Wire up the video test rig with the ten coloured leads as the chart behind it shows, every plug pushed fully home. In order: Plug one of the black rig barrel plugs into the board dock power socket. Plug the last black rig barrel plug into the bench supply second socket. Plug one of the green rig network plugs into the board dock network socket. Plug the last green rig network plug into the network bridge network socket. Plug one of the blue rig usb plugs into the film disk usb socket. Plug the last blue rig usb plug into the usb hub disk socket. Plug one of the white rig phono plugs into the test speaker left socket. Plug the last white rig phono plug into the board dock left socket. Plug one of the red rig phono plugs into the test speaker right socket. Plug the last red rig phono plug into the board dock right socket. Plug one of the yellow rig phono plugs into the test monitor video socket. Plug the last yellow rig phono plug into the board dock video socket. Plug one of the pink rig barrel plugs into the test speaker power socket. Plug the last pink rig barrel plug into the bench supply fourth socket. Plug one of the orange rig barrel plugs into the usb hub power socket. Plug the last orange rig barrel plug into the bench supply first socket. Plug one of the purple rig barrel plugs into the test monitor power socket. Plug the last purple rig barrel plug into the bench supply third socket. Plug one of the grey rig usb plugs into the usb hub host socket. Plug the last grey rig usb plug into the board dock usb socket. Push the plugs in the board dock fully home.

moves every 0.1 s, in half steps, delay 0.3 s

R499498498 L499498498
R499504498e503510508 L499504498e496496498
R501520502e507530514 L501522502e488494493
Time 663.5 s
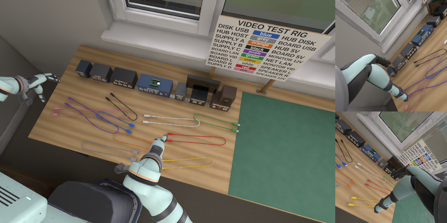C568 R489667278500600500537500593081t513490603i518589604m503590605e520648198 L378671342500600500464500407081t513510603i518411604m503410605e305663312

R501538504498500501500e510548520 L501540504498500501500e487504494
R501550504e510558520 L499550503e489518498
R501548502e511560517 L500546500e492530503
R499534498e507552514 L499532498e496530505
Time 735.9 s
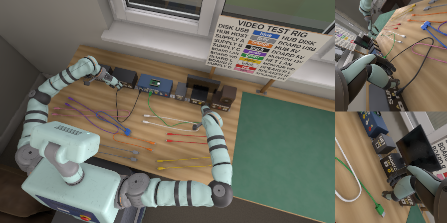C568 R551740339514599500499500600024t512521604i520558605m506557605e542682243 L424735381502600506403500526021t513478604i520445605m506444605e340708351

R504496495499502498500
hold
hold
hold
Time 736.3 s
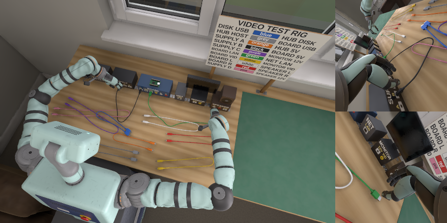C568 R558741337514599499509500600024t512521604i520558605m506557605e542681242 L424735381502600506403500526021t513478604i520445605m506444605e340708351

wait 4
R496496501
hold
hold
hold
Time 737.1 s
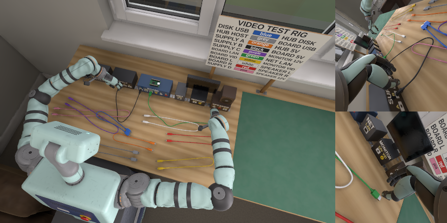C568 R557741337515599499509500600024t512521604i520558605m506557605e542681242 L424735381502600506403500526021t513478604i520445605m506444605e340708351

R498512494500502500500
R496528491
R495534489500502500500
R496534491
R497532495
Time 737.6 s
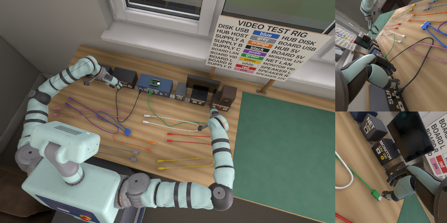C568 R557743336515599498510500600024t512521604i520558605m506557605e542682242 L424735381502600506403500526021t513478604i520445605m506444605e340708351

R498526497
R498518497
R499512498
R497506499
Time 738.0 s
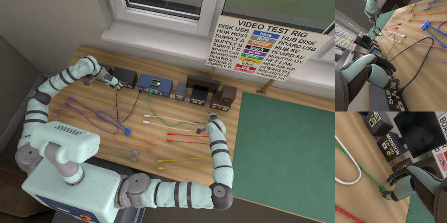C568 R557751335514599498510500599024t512521604i520558605m506557605e543683243 L424735381502600506403500526021t513478604i520445605m506444605e340708351

hold
hold
hold
hold
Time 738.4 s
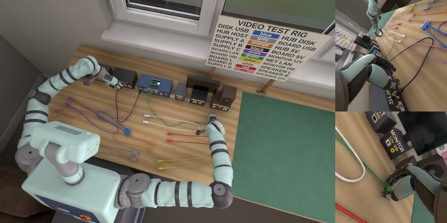C568 R557754335514599498510500599024t512521604i520558605m506557605e543684243 L424735381502600506403500526021t513478604i520445605m506444605e340708351

hold
hold
R501496497
R503496498
R503496498
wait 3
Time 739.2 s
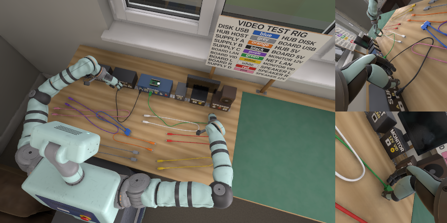C568 R557754335514599498510500599024t512521604i520558605m506557605e543684243 L424735381502600506403500526021t513478604i520445605m506444605e340708351

Rt500505500i500496500m500495500
hold
Rt500505500i500495500m500495500
Rt500505500i500495500m500495500
Rt500504500i500495500m500495500
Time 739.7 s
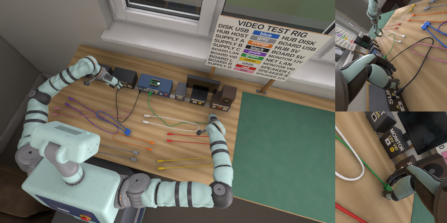C568 R558754335514599498510500599020t513523605i520556605m506555605e543684243 L424735381502600506403500526021t513478604i520445605m506444605e340708351

Rt500499500i500495500m500499500
Rt500502499i500499500m500498499
Rt501510497i499497499m499495498
Rt502518494i499495497m499492496
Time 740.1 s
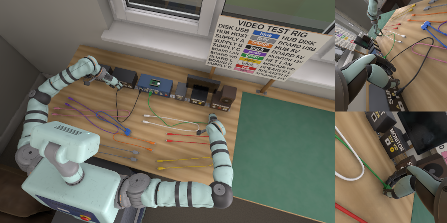C568 R558754335514599498510500599012t513526605i520551606m506551606e543684243 L424735381502600506403500526021t513478604i520445605m506444605e340708351

Rm499493497
R497484499t501515495i499494498m500493497
R494464499t500513496
R483446504502488499500m500492497
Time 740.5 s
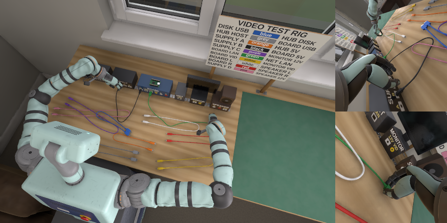C568 R558754335514599498510500599009t514529604i520550605m505550605e543684243 L424735381502600506403500526021t513478604i520445605m506444605e340708351

R460438512502468499500i499494498
R438442519500448500500t500514495m500492496
R424452526500436500500t500516494i499492497m500491495
R417462530500430500500t500517493m500490495
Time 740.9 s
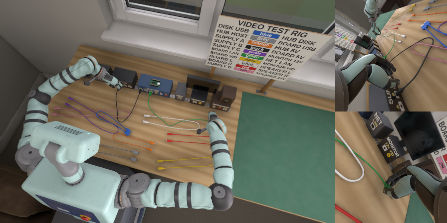C568 R553745336515599501499499600009t514529604i520550605m505550606e542681242 L424735381502600506403500526021t513478604i520445605m506444605e340708351

R416472529500428500500t500518493i498492497e505514547
R416484529500426500500
R416496529500426500500
R416508529501428502500
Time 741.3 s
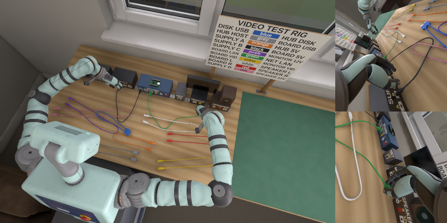C568 R536737342514599508450500586008t514529604i520550605m506550605e543683247 L424736381502600506403500526021t513478604i520445605m506444605e340708351

R416516529501430502500
R425522528500438500500
R442528528500448500500
R463534527500464500500
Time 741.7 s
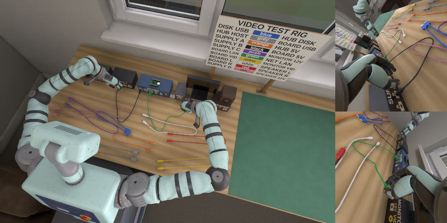C568 R518739349507599515411500546008t514529604i520550605m506550605e543689261 L424735381502600506403500526021t513478604i520445605m506444605e340708351

R482536524500482500500
R495526515
R499510506
Rt498515494i499493498m499491496
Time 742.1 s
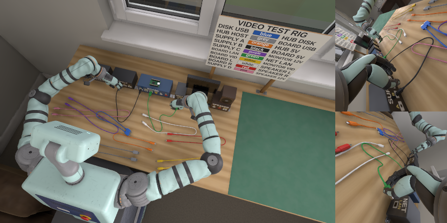C568 R509747355503599516402499519008t514529604i520550605m506550605e540697274 L424736382502600506403500526021t513478604i520445605m506444605e340708351

Rt498512496i499495499m499493497
hold
Ri499495498
hold
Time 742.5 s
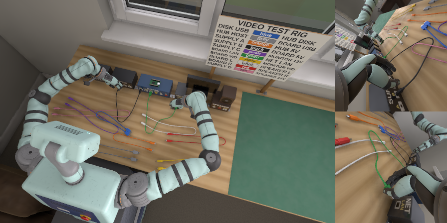C568 R509748356503599516402500519008t513529604i520550605m506550605e540698275 L424735381502600506403500526021t513478604i520445605m506444605e340708351

hold
hold
R507498510498490504500
R511498521495482508500
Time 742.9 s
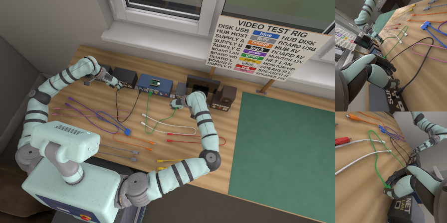C568 R509748356503599516402500519009t513529604i520550605m505550605e540698275 L424735381502600506403500526021t513478604i520445605m506444605e340708351

R509500525495480508500t499514495m500492496
R508498523497484507500t499516494i499494498m499491496
R506498517498492504500t500518493i499493497m499490495e477522539
R502496511t499516494i499494498m499491496e484520527
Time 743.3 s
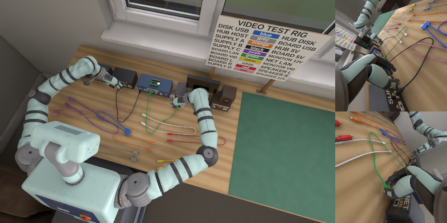C568 R511749360496599513400495508009t513529604i520550605m505550605e536701283 L424736382502600506403500526021t513478604i520445605m506444605e340708351

R502496506t499512496i499496499m500492497e488516522
R502496506e489512519
R501498504
Rt499513495i499494498m500491496
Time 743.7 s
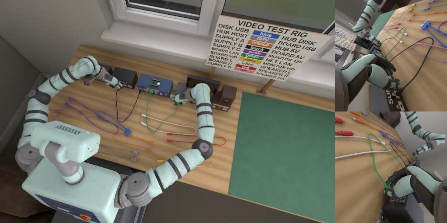C568 R512749364494599512400493505008t513529604i520549605m505550605e533705288 L424735381502600506403500526021t513478604i520445605m506444605e340708351

Rt499515494i499493497m500490495
Rt499517493i498492497m500489494
R497496499t499518493
hold
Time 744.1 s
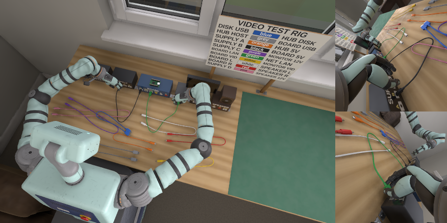C568 R512749364494599512400493505008t513529604i520550605m505551606e533705288 L424735381502600506403500526021t513478604i520445605m506444605e340708351

hold
R501496502
R503496505
R505496508e486514519
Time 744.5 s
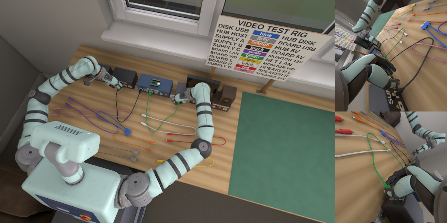C568 R512749364494599512400493505008t513529604i520550605m506551605e533705288 L424735381502600506403500526021t513478604i520445605m506444605e340708351

R505496508e486516519
R504496509e486512519
R505498511t499516494i498491497m498487494e485510521
R507498510e488510518
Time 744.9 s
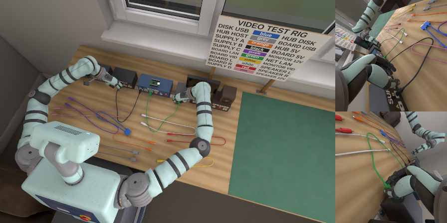C568 R513749365494599512400493505008t513530604i520550605m507552606e532707290 L424735381502600506403500526021t513478604i520445605m506444605e340708351

Rt501516493m498487495e488510515
R504496507
R501492504
R499496506e492510513
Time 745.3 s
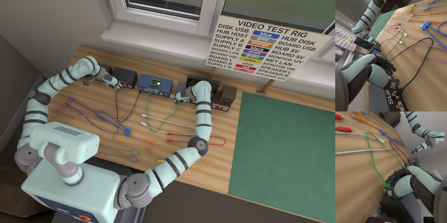C568 R514749367494599511400493504008t514532604i521552605m505553606e530709292 L424735381502600506403500526021t513478604i520445605m506444605e340708351

R497498507e490514514
R502500506
R503502505
R504500507
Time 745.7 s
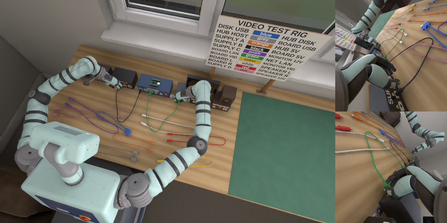C568 R513749367494599512400493504008t515532603i521552606m505552606e529710292 L424735381502600506403500526021t513478604i520445605m506444605e340708352

R504496507
R501496502
R497496495
R497496495
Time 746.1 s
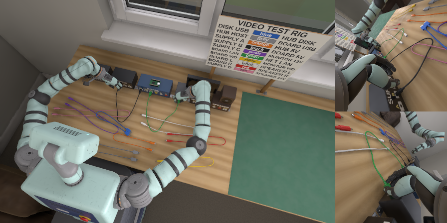C568 R514749367494599512400493504008t515532603i521553606m505553606e529711293 L424735381502600506403500526021t513478604i520445605m506444605e340708351

hold
Rt501517493i498491497m500488495
hold
Rt501513495i499493498m500491496
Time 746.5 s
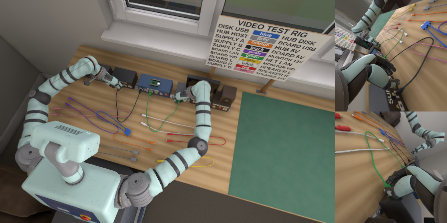C568 R513749367494599512400493505008t514531603i520551605m505552606e530711291 L424736382502600506403500526021t513478604i520445605m506444605e340708352

Rt500505499i500498500m499497499
Rt500499500i500501500m499500500
Rt500499500i500501500m499501500
Rt500498500i499502500m500502500
Rt500498500i500502500m500502500
Rt500494500i499506500m500506499
Rt499494500i500506499m500504499
Rt499494500i499506499
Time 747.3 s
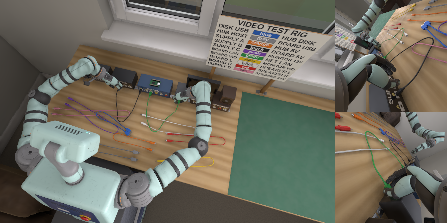C568 R513749367494599512400493505012t514529604i520553606m505554607e530711291 L424735381502600506403500526021t513478604i520445605m506444605e340708351

Ri500501500
R498494497i500499500m501499499
R497476495
R493458490499504498500
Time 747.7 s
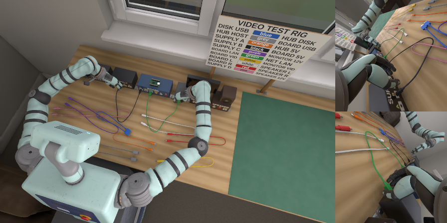C568 R513749367494599512400493505024t513523604i520560605m505559606e530711291 L424736381502600506403500526021t513478604i520445605m506444605e340708351

R480448477495516496500
R466448467491526494500
R466456467491526494500
R473468473493522497500
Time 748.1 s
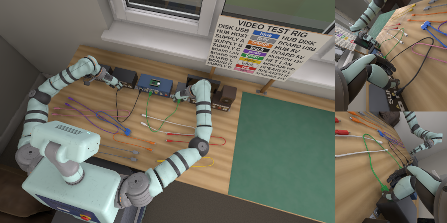C568 R512743365496599511400495508024t513522604i520558605m505557605e533707288 L424736382502600506403500526021t513478604i520445605m506444605e340708351

R483482485497512499500
hold
hold
hold
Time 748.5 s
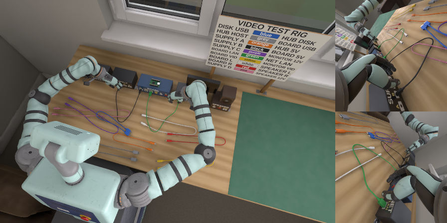C568 R506735359501600506403500526024t513522604i520558605m506557605e537703281 L424735381502600506403500526021t513478604i520445605m506444605e340708351

R498496497
hold
hold
hold
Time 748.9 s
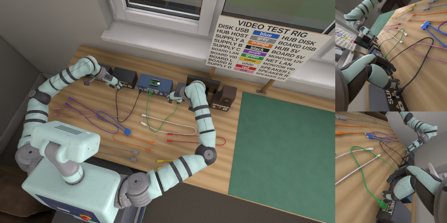C568 R506735359501600506403499526024t513522604i520558605m506557605e537703281 L424736381502600506403500526021t513478604i520445605m506444605e340708351

hold
B500501500
B501510500
B503523500
R489494502499500498500 B504531499
B503529500
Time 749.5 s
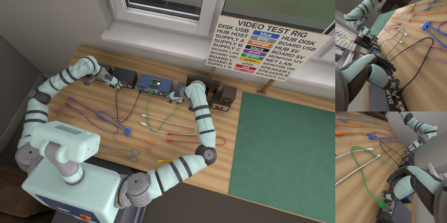C568 R506735359501600506403499526024t513522604i520558605m506557605e537703281 L424735381502600506403500526021t513478604i520445605m506444605e340708351

B501518500
hold
hold
hold
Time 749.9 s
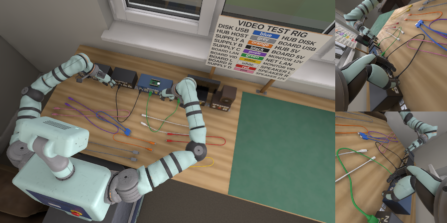C568 R493735364502600505403500526024t513522604i520558605m506557605e525703286 L411736387503600505403501526021t513478604i520445605m506444605e328708356

hold
hold
hold
hold
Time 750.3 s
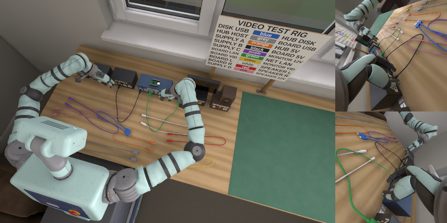C568 R495735363501600506403499526024t513522604i520558605m506557605e525703286 L413735386502600506403500526021t513478604i520445605m506444605e328708356

hold
hold
L499482498
L497466499
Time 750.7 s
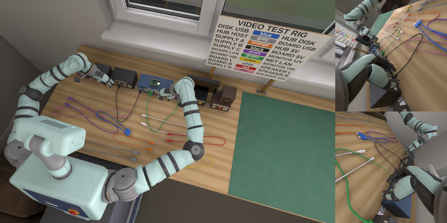C568 R494735363501600506403500526024t513522604i520558605m506557605e525703286 L412735386502600506403500526021t513478604i520445605m506444605e328708356

L498454497
L498448497
L499452498
L499464498
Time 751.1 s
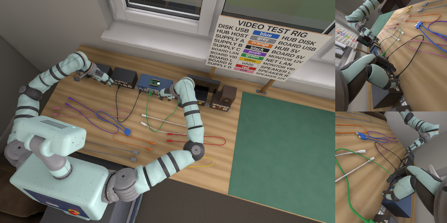C568 R494735363501600506403500526024t513522604i520558605m506557605e525703286 L412732386502600506403500526021t513478604i520445605m506444605e328706356

L499480498
hold
hold
hold
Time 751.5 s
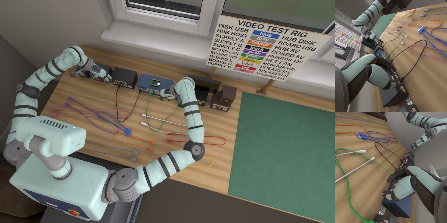C568 R494735363501600506403500526024t513522604i520558605m506557605e525703286 L412722386502600506403500526021t513478604i520445605m506444605e330700357

L499498498
L506500501502496499500
L513502506505494497500e508500502
L518506510508492495500e508498502
L525508512512488492500e508500502
L531508515515486490500e510500501
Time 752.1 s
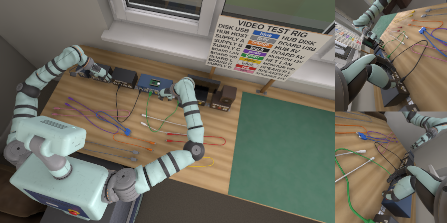C568 R494735363501600506403500526024t513522604i520558605m506557605e525703286 L413723387502600507403501524021t513478604i520445605m506444605e330700357

L538510521518486488500e513502501
L544510524523488485500e513500501
L549506523527488480500e511500502
L551500524532492476500e511500502
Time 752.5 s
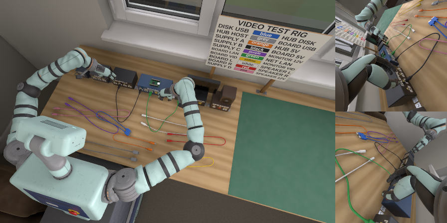C568 R494735363501600506403500526024t513522604i520558605m506557605e525703286 L419725390506599515402503517021t513478604i520445605m506444605e331699357

L555494519536496471500e513500501
L558484512540502467500e513498501
L559472502543508463500e511496502
L558462491542516458500e511496502
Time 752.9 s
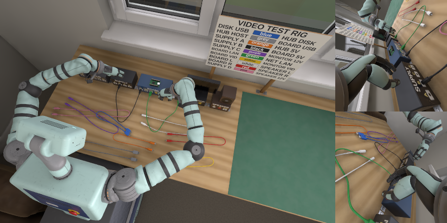C568 R494735363501600506403500526024t513522604i520558605m506557605e525703286 L432727398519590538402516511021t513478604i520445605m506444605e334698358

L555452474541526457500e510492501
L546444453541536457500e509488499
L537444428539546458500e507484500
L523452406536554460500
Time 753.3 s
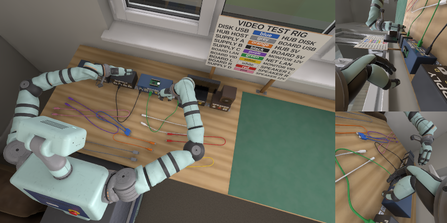C568 R494735363501600506403500526024t513522604i520558605m506557605e525703286 L446719399546566560411537527021t513478604i520445605m506444605e336696358

L508470385530566466500
L487484375524574475500
L464500364519582485500
L440514360515588497500
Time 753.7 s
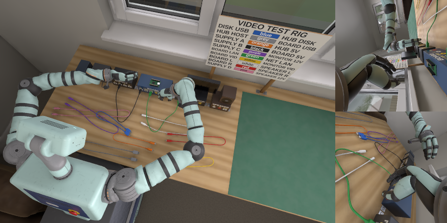C568 R494735363501600506403500526024t513522604i520558605m506557605e525703286 L455708382581530550442546567021t513478604i520445605m506444605e336692358

L418526363511594510500
L398532373511596521500e511484498
L387530392516590532500e508486497
L386526417523580540500e508484497
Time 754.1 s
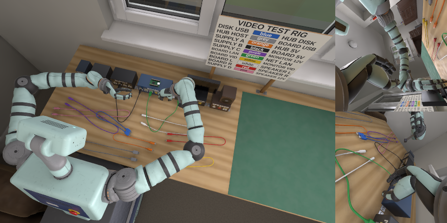C568 R494735363501600506403500526024t513522604i520558605m506557605e525703286 L446709350598519496497538592021t513478604i520445605m506444605e336686357

L393524443533570543500e506488498
L403522468540558546500e506488498
L414518489544546545500e506490498
L426514503548536540500e506490498
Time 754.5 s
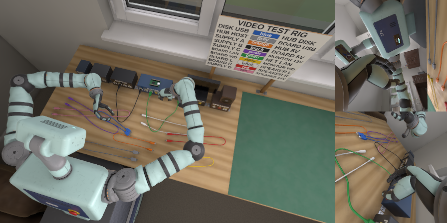C568 R494735363501600506403500526024t513522604i520558605m506557605e525703286 L421717327570546445545532584021t513478604i520445605m506444605e335682356

L435510514550528539500e506490498
L445504522549518535500e506492498
L455500527547512532500e503490498
L463496527544506526500e506492498
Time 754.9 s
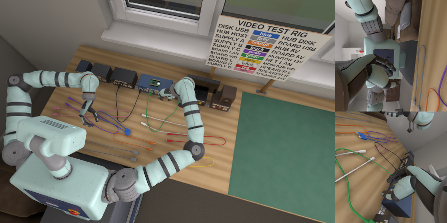C568 R494735363501600506403500526024t513522604i520558605m506557605e525703286 L402722326532581450561522576021t513478604i520445605m506444605e334679355

L470492524540502521500e506492498
L478492521534498516500e503492498
L483492518528498513500e502494499
L487492513521498510500e504496499
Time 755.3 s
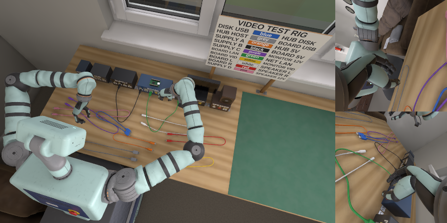C568 R494735363501600506403500526024t513522604i520558605m506557605e525703286 L392723333510597479562510577021t513478604i520445605m506444605e333677354

L491494508513498506500e503500501
L494494502507498503500
L496498498503500501500
hold
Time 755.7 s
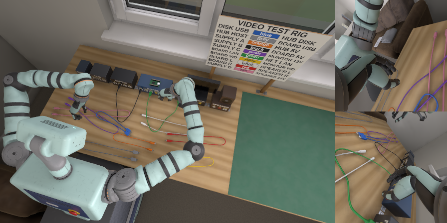C568 R494735363501600506403500526024t513522604i520558605m506557605e525703286 L389722337501600498561501580021t513478604i520445605m506444605e333676354

hold
hold
hold
hold
